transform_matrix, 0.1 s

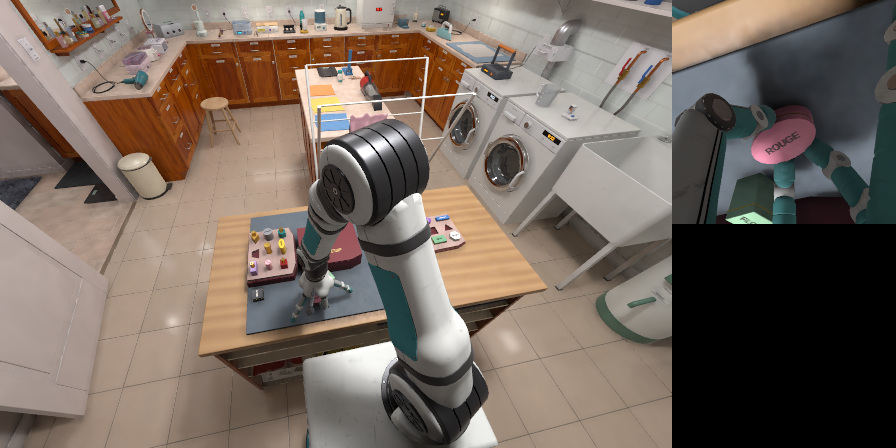R 399 159 36, 0 0 -100, 95 31 0, 33, tips 0 -24 146, 103 -34 137, 14 20 147, -14 20 146, -103 -33 138. Base. Camera 18 173 839, 64 -13 -76, -19 -98 0
matrix: -0.308 0.951 -0.001 0.399 0.951 0.308 -0.002 0.159 -0.002 -0.001 -1.000 0.036; gripper: 0.033; thumb: 0.000 -0.024 0.146; index: 0.103 -0.034 0.137; middle: 0.014 0.020 0.147; ring: -0.014 0.020 0.146; little: -0.103 -0.033 0.138
base: 0.000 0.000 0.000

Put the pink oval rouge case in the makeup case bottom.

matrix: -0.308 0.951 -0.001 0.399 0.951 0.308 -0.002 0.159 -0.002 -0.001 -1.000 0.039; gripper: 0.018; thumb: 0.000 -0.009 0.138; index: 0.100 -0.033 0.140; middle: 0.006 0.007 0.139; ring: -0.006 0.009 0.140; little: -0.096 -0.031 0.142
